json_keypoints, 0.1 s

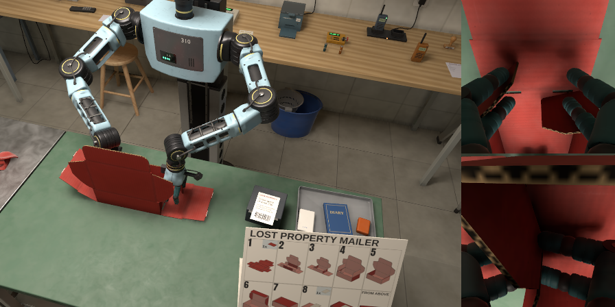R 541 -99 826, 16 -7 -98, -13 99 -9, 0, tips 19 -7 108, 19 6 107, -19 6 104, -19 -8 104. L 507 148 868, 5 -6 -100, 99 12 4, 59, tips 19 37 131, 19 -38 131, -19 -35 131, -19 37 131. Base. Camera 1154 529 1882, -65 -19 -74, -33 94 5
{"right": {"points": [522.4, -90.2, 944.7, 542.5, -108.6, 827.4, 540.0, -88.9, 825.6], "thumb": [18.5, -7.3, 107.6], "index": [18.6, 6.5, 107.4], "middle": [-18.6, 6.1, 103.7], "ring": [-18.6, -7.8, 104.5]}, "left": {"points": [501.5, 156.1, 987.4, 546.7, 153.0, 869.5, 468.0, 143.8, 866.2], "thumb": [18.5, 37.5, 131.2], "index": [18.6, -38.0, 131.2], "middle": [-18.6, -34.8, 131.4], "ring": [-18.6, 36.9, 131.3]}, "base": [0.0, 0.0, 0.000]}

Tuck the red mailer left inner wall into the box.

{"right": {"points": [524.7, -90.4, 934.8, 542.9, -110.3, 817.4, 540.3, -90.3, 815.4], "thumb": [18.5, 2.8, 99.3], "index": [18.6, -8.1, 93.3], "middle": [-18.6, -8.6, 94.5], "ring": [-18.6, 8.4, 94.0]}, "left": {"points": [505.8, 113.1, 984.0, 558.1, 111.5, 866.7, 467.6, 100.7, 862.1], "thumb": [18.5, 45.9, 131.2], "index": [18.6, -47.4, 131.2], "middle": [-18.6, -52.7, 131.2], "ring": [-18.6, 46.4, 131.2]}, "base": [0.1, 0.0, 0.000]}
